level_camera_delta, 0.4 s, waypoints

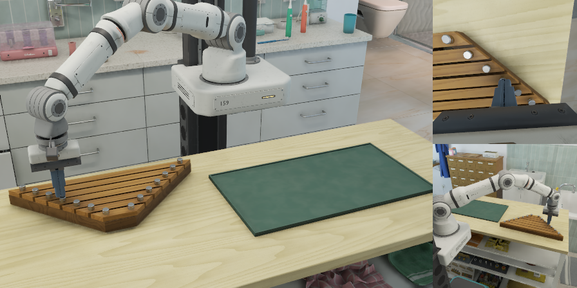R -370 671 1083, 0 100 0, -94 0 -35, 0. Base. Camera 746, 0 45 89, 100 -1 0

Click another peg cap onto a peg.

R465502515500500500505
